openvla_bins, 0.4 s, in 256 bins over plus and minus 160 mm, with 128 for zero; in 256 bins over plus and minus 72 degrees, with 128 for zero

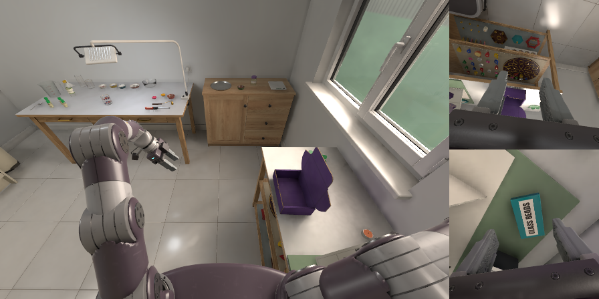R 629 437 599, 7 77 63, 71 -48 51, 83. L -228 61 770, 50 58 65, -5 -73 68, 50. Base. Camera 826, 0 -72 -69

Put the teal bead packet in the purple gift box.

137 152 148 128 127 128 208 128 128 128 128 128 128 135 128 128 128
